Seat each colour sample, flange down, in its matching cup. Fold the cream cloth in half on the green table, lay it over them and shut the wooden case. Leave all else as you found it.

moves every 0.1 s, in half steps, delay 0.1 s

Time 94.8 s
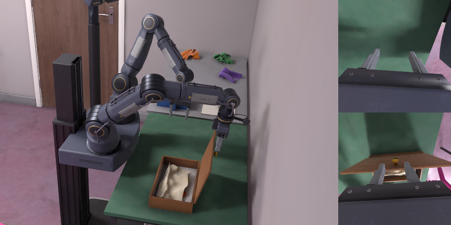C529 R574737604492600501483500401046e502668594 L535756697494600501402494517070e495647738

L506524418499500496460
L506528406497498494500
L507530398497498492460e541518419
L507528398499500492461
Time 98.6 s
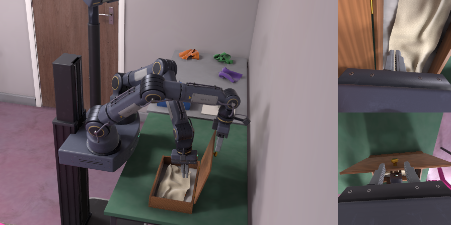C529 R574737604492600502483500401046e502668594 L543783609512599497402513516003e512679670

L487454601501500506540
L488466609503500506540
L490472611503500504531
L490474611501500504500
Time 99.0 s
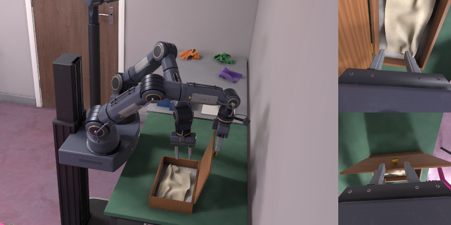C529 R574737604491600502483500401046e502668594 L541772631509600498402509516054e512665687

L489474615501500506500
L488474613
L488474609503500504500
L488472611503500506500
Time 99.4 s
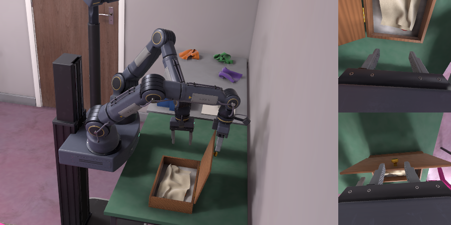C529 R574737604491600502483500401046e502668594 L539767653507600498402507516070e509655705

L490472611501500506500
L490474609501500506500
L488474611
L489474605503500504500
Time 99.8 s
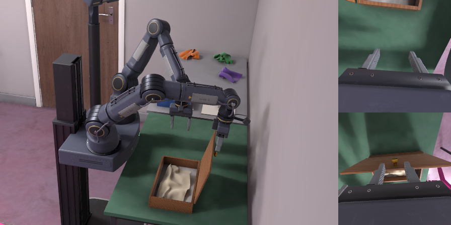C529 R574737604491600502483500401046e502668594 L537760679502600499401503516070e502649725

L491478588503500504500
L493484564
L495490535500500502500
L498496512
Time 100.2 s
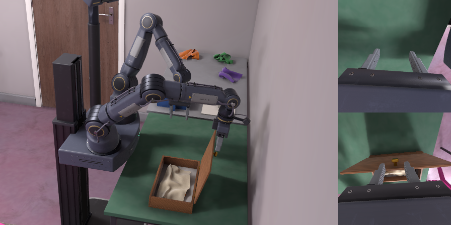C529 R574737604492600501483500401046e502668594 L536757695501600499401501516070e493646738

hold
hold
R498514500
R498532500
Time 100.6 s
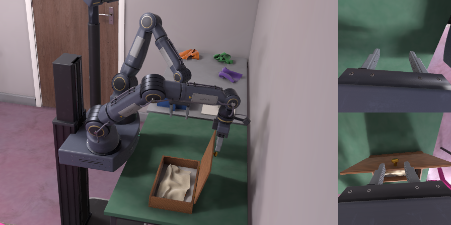C529 R574737604492600501483500401046e502668594 L536756697500600499401500516070e492646739

R496542501
R496540501
R498536500
R498532500
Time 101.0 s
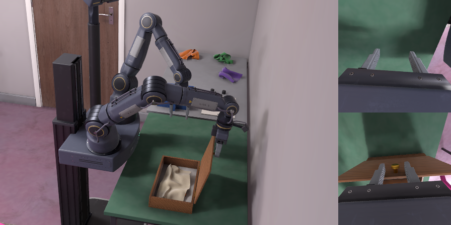C529 R574745604491600501484500401046e503669593 L536756697500600499401500516070e492646739

R498518500
hold
R498498500
R498498500500500498496
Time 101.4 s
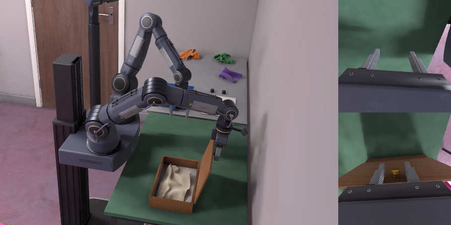C529 R574750604491600501483500401046e504671593 L536756697500600499401500516070e492646739

R498498500
hold
hold
hold
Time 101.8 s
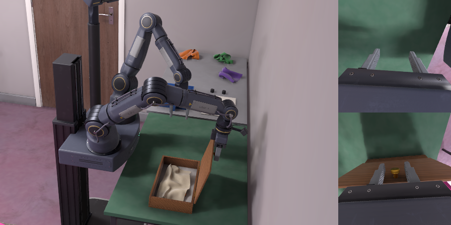C529 R574750604492600501483500401042e504670593 L536756697500600499401500516070e492646739

R498498500500500500496
hold
R498498500500500500496
hold
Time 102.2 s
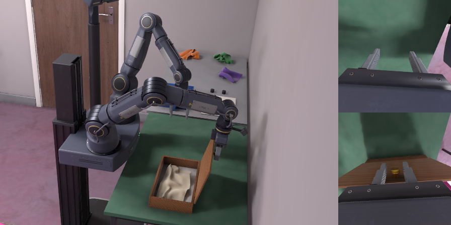C529 R574750604492600501483500401038e504670593 L536756697500600499401500516070e492646739

R498498500500500500496
hold
R498498500500500500496
hold
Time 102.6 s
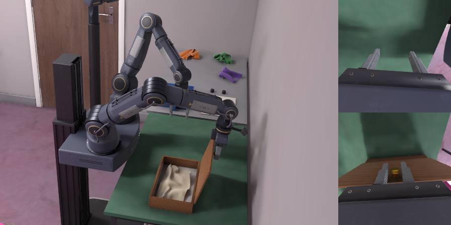C529 R574750604492600501483500401026e504670593 L536756697500600499401500516070e492646739

R498500502500500500496
hold
R498498502500500500496
hold
hold
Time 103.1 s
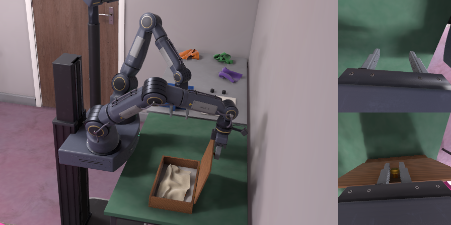C529 R574750604492600501483500401022e504670593 L536756697500600499401500516070e492646738

R494498503
R473492506502500498500
R449486510501500496500
R427486513499500494500e439454483
R417490514499500492500
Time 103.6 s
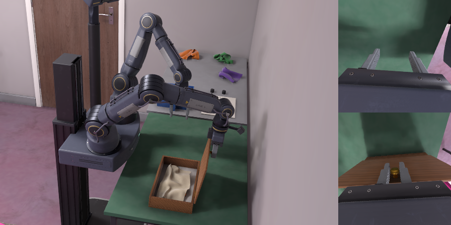C529 R569748605494600502483501401022e499666592 L536756697500600499401500516070e492646738

R414498517499500492500
R414506517499500494500
R416516517499500494500
R419524516499500494500
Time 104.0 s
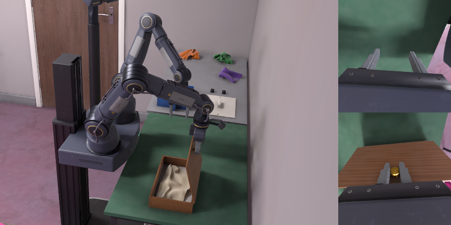C529 R553747608499600500483500401022e483656589 L535756697500600499401500516070e493646738

R421532514499500494500
R427538513499500494500
R431546512499500494500
R437554511499500494500
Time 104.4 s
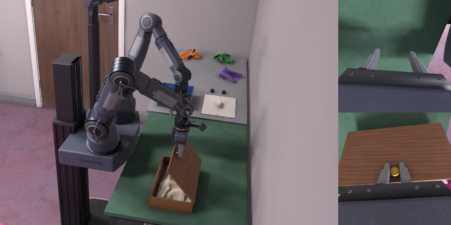C529 R535755611505600500484500401022e472651590 L536756697500600499401500516070e493646738

R445560510499500494500
R449566510499500494500
R461564508499500494500
R469560507499500494500
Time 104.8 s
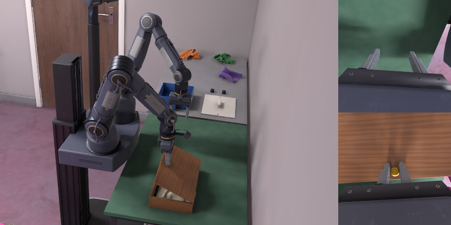C529 R523769613510599499484500401022e472650591 L536756697500600499401500516070e493646738

R479548505e540512512
R484532504498500498500e532512509
R490524503e526508510
R492520503500500498500e524508513
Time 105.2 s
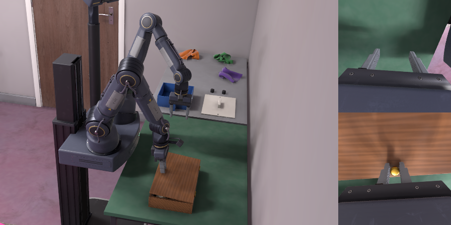C529 R518780614514599498484500401022e480652593 L536756697500600499401500516070e492646738

R494512503e515504508
Re507502503
hold
R496498501
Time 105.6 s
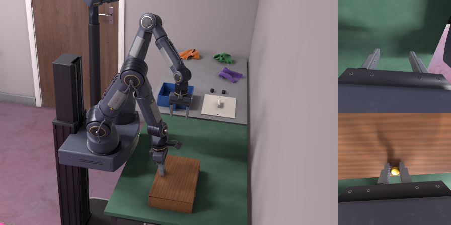C529 R518783614515599498484500401022e483653595 L536756697500600499401500516070e492646739

R496498501500500502522
hold
hold
hold
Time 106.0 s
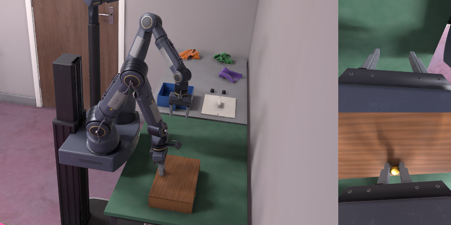C529 R517783614514599498484501401022e483653595 L536756697500600499401500516070e492646739

hold
hold
R502496498
R500478500
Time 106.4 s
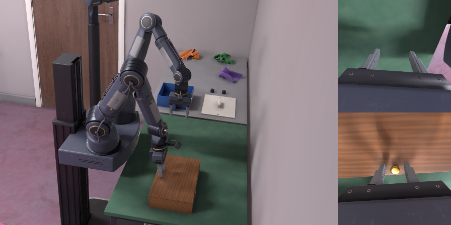C529 R517783614514599498484501401044e483653595 L536756697500600499401500516070e492646738

R500454498500500498526
R496434486
R494422473
R491426455
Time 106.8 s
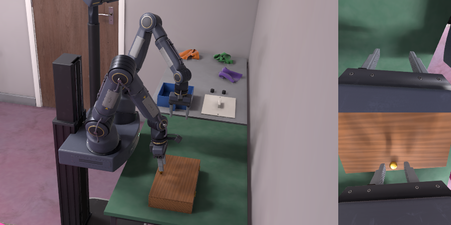C529 R517772612515599498484500401046e472650592 L536756697500600499401500516070e492646738

R489434441
R488444433
R488448433
R488460445
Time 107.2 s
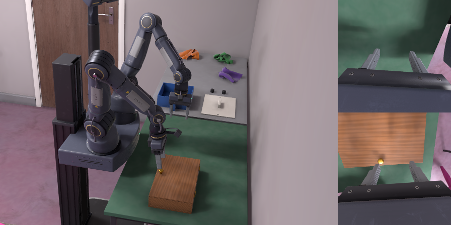C529 R515759601515599498484501401070e452646591 L536756697500600499401500516070e493646738

R490470459
R495484481
R497494494
hold
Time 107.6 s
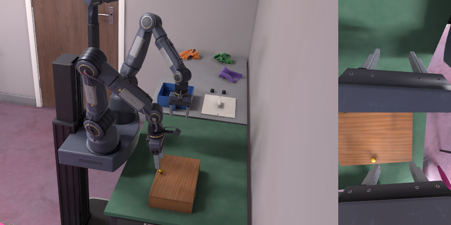C529 R513753592515599498484501401070e444645593 L536756697500600499401500516070e493647738

hold
hold
hold
hold
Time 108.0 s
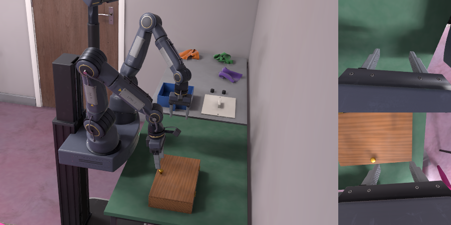C529 R513753592515599498484501401070e444645593 L536756697500600499401500516070e493646738

hold
hold
hold
hold
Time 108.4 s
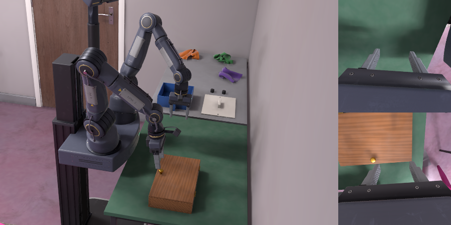C529 R513753592515599498484501401070e444645593 L536756697500600499401500516070e493646738

done
